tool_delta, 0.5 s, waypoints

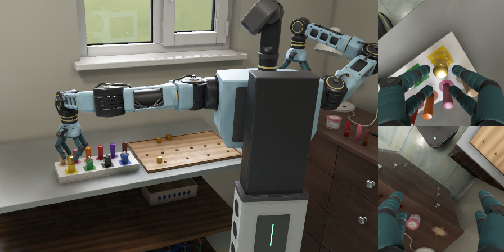R 459 430 1686, 0 100 0, -88 0 48, 112, tips 19 -66 131, 19 66 131, -19 66 131, -19 -66 131. L -425 678 1404, 0 100 0, -98 0 18, 32, tips 19 24 131, 19 -24 131, -19 -21 130, -19 21 130. Base. Camera 1552, 1 36 93, 100 -3 0

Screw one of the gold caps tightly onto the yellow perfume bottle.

R500500500r500500500 L513518500500500352499t500499500i500500500m500497501r500503501 B500500500
